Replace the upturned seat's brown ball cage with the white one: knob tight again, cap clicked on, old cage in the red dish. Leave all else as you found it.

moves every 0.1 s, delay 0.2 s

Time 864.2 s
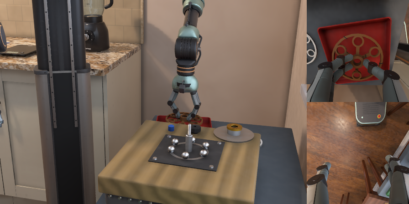C520 R388593468500600500598500517126t500425646i512574647m488574647e375556543 L526627571500600500404500527022t500520645i512481646m488481646e533517632

hold
hold
L500506501
L500514501
L499522501
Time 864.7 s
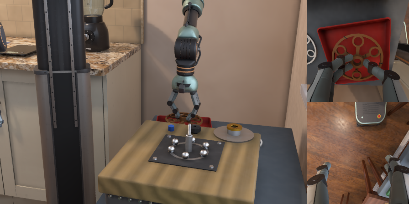C520 R388593468500600500598500517126t500425646i512574647m488574647e375556543 L526627571500600500404500527022t500520645i512481646m488481646e533517632

L498523501
L498518501
L499512501
L499506500
hold
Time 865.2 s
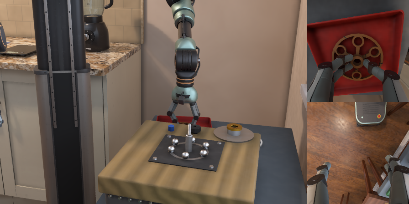C520 R388593468500600500598500517126t500425646i512574647m488574647e375556543 L526637571500600500404500527022t500520645i512481646m488481646e522528633

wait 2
Lt500488496i500509497m500508497
Lt500496499i500503499m500503499
Lt500501500i500499500m500499500
Lt500502500i500498500m500498500
Lt500503500i500497500m500497500
L500498501500499500500t500503500i500497500m500496500
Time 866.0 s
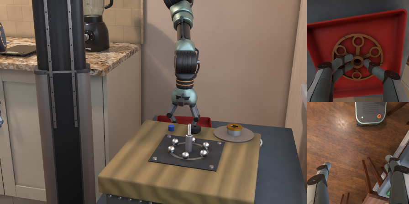C520 R388593468500600500598500517126t500425646i512574647m488574647e375556543 L526638571500600500404500527025t500523645i512480646m488481646e521530633

L500489501500500500500i500497500
L501479501i500497501
L508470498m500498501
L517467494500499500500t500501500
L532476489500497500500i500499500
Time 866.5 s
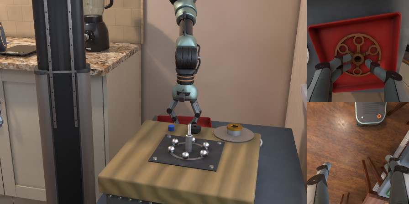C520 R388593468500600500598500517126t500425646i512574647m488574647e375556543 L526633571500600500404500526032t500526646i512476646m488477646e525526633

L545486485500495500500i500499500m500499500
L553493482500494500500
L554494482500494500500
L555494482500494500500
L553495483500495499500
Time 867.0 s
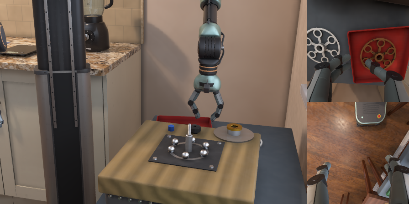C520 R388593468500600500598500517126t500425646i512574647m488574647e375556543 L547624564500600500402500520035t500527646i512475647m488475646e544510621

L547496484500496499500
L539497487500496499500
L526497492
L516497495499498500500
L507498499
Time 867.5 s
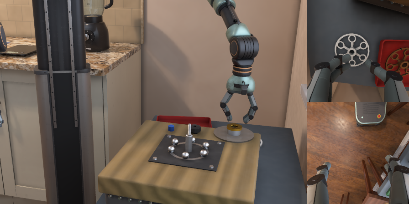C520 R388593468500600500598500517126t500425646i512574647m488574647e375556543 L571622555500600500401500511035t500527646i512475647m488475646e545514613

hold
L499499501500500499500
hold
hold
hold
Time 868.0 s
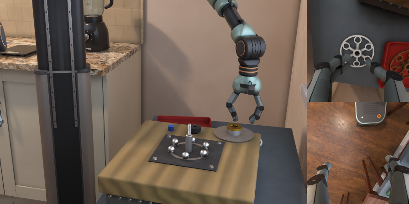C520 R388593468500600500598500517126t500425646i512574647m488574647e375556543 L574622554500600499401500510035t500527646i512475647m488475646e545516612

L499505501
L499513502
L500524502
L500529501
L499529501
L499523501
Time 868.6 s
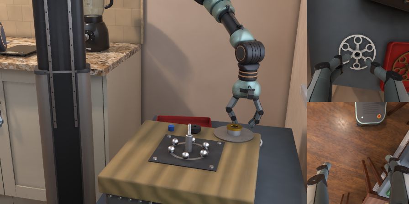C520 R388593468500600500598500517126t500425646i512574647m488574647e375556543 L575628555500600499401500510035t500527646i512475647m488475646e541523611

L499516501
L498510501
L499504501
L499501501
hold
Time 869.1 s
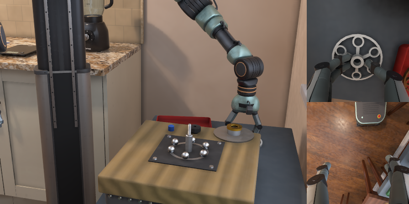C520 R388593468500600500598500517126t500425646i512574647m488574647e375556543 L575639555500600499401500510035t500527646i512475646m488475646e534534606

Li500499501m500499501
Lt500496500i500503501m500503501
Lt500495500i500504501m500504501
Lt500495500i500505500m500504500
Lt500500499i500505500m500505500
Li500505500m500505500
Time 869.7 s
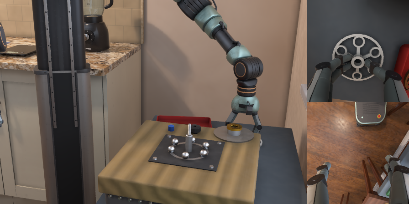C520 R388593468500600500598500517126t500425646i512574647m488574647e375556543 L575639554501600499401501510030t500524646i512477647m488477647e534534606

Li500505500m500505500
Li500505500m500505500
Lt500501500i500505500m500505500
Lt500498500i500501500m500501500
Lt500491497i500505498m500504498
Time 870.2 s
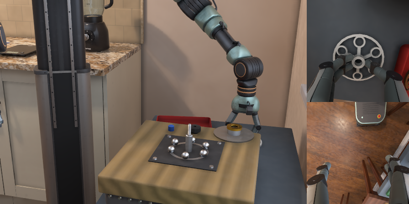C520 R388593468500600500598500517126t500425646i512574647m488574647e375556543 L575639554501600499401501510026t500525645i512483647m488482646e534534606

Lt500484495i500508497m500508497
Lt500483494i500510496m500510496
L498499501t500484495
L499491501i500510497m500510497
L500480500
L500464497i500511496
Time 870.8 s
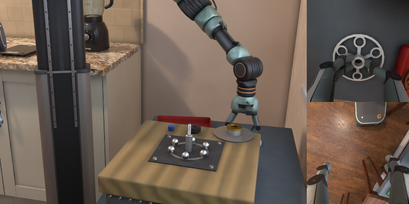C520 R388593468500600500598500517126t500425646i512574647m488574647e375556543 L575639555500600499401500510023t500523645i512484646m488483646e534534606

L499454493
L498448486500502500500
L498448480
L498448474500502500500
L498452470500502501500
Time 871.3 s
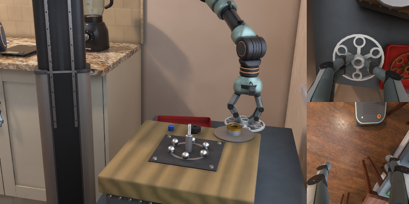C520 R388593468500600500598500517126t500425646i512574647m488574647e375556543 L575619550501600499401501512022t500523645i512484646m488483646e544519610

L498465466500503501500
L499474459
L497484454500502500500
L495489452500502500500
L488491450500502500500
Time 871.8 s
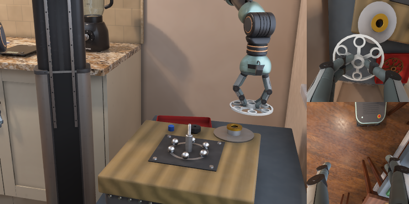C520 R388593468500600500598500517126t500425646i512574647m488574647e375556543 L574600532500600500401500515022t500523645i512484646m488483646e550510604

L480490449500502499500
L473489451500503499500
L468489454
L463489460500502499500
L457489466500502499500t500486495m500512496
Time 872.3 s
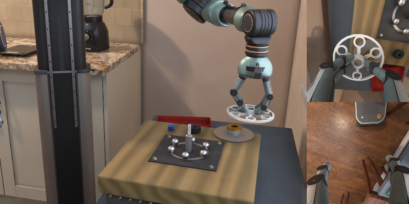C520 R388593468500600500598500517126t500425646i512574647m488574647e375556543 L566596506500600500402500520022t500523645i512484646m488483646e538533583

L453490473499503500500
L449491478
L448493483500502500500
L446495484500502500500
L453497485500502500500
